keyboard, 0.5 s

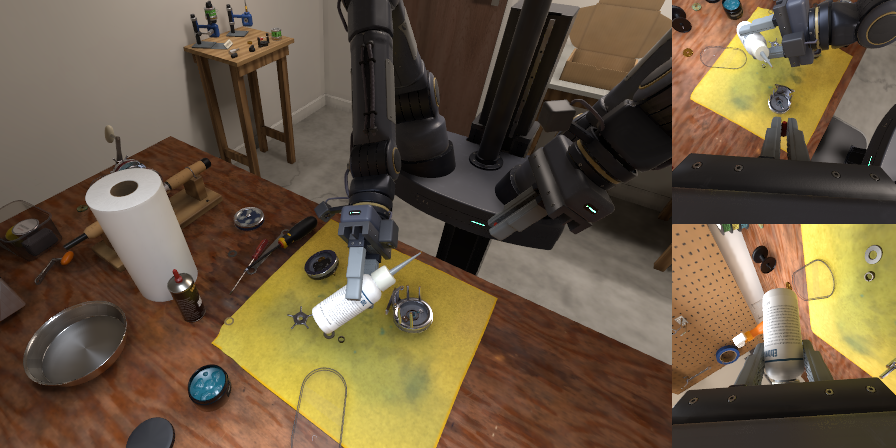R 34 445 318, -13 41 -90, 40 86 33, 43. L 220 346 361, -52 85 11, 16 -3 99, 7. Base. Camera 594, 0 69 73, 100 0 0

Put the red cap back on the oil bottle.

R> d17 r6 w23 i1 e8 l19 x1 L> a15 r18 w6 i5 e2 j23
